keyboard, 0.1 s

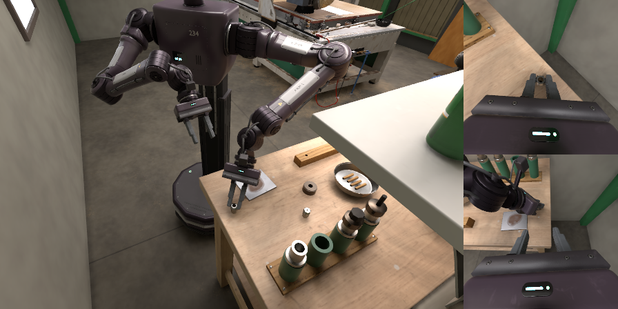R -80 492 611, 39 65 -65, -85 -1 -52, 50. L 24 624 446, -22 73 -65, -95 0 32, 20. Camera 1542, 2 68 73, 100 -2 0

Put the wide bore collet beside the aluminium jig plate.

L> z22
